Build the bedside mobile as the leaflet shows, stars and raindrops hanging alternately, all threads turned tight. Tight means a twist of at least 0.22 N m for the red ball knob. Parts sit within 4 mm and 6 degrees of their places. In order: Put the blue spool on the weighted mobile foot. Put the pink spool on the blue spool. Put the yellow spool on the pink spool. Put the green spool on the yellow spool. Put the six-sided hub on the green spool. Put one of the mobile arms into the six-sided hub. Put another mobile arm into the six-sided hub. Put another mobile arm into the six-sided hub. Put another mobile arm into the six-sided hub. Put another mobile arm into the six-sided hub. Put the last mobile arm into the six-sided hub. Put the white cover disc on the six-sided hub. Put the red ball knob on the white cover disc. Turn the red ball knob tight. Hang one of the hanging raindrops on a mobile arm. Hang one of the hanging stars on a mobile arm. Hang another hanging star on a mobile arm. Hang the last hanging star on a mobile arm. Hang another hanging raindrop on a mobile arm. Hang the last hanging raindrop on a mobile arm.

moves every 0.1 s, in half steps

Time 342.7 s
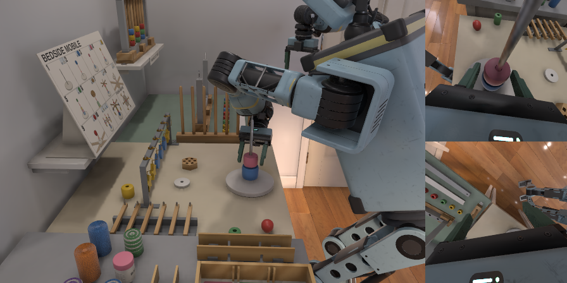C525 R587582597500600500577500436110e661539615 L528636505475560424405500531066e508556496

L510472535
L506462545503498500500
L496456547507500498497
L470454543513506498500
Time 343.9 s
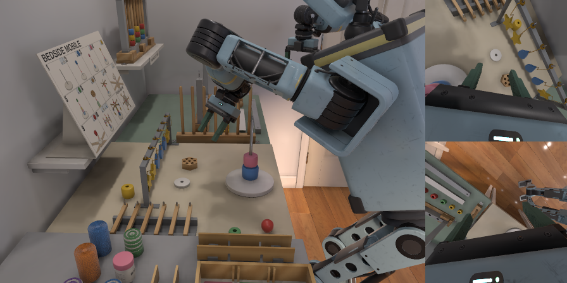C525 R587582597500600500577500436110e661539615 L488615514446581478436478574058e494531464

L398482483528546498497e455522344
L398482483530546496500e467542339
L399484482531544495500
L401488480529544494500
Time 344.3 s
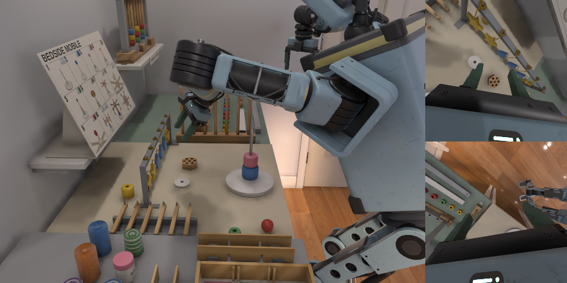C525 R587582597500600500577500436110e661539615 L466611511448584515463462584055e487538430

L405486481526542491500
L414490483525538490500
L422494486523534491500
L433498489521528491500
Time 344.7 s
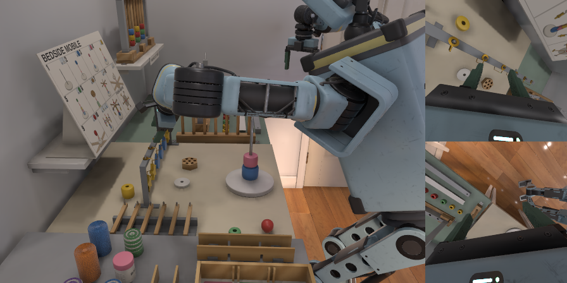C525 R587582597500600500577500436110e661539615 L447608507462581544484447583055e490546410

L443504493518524492500
L447510497517522493500
L450516499514520493500
L460524500510516495500
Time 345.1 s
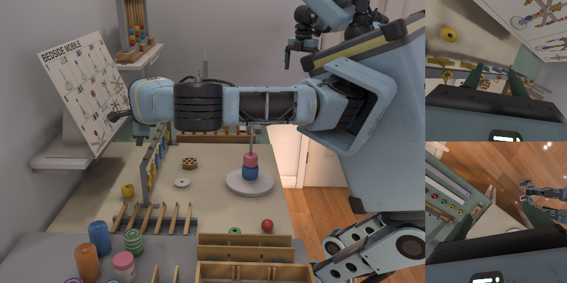C525 R587582597500600500577500436110e661539615 L435610506476577559494438578055e489552410

L473528503505510497500
L487520502504504498500
hold
hold
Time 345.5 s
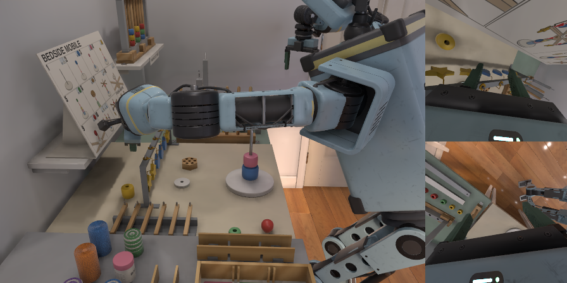C525 R587582597500600500577500436110e661539615 L431614506480575563496435576055e488556412

hold
hold
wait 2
L500500503
hold
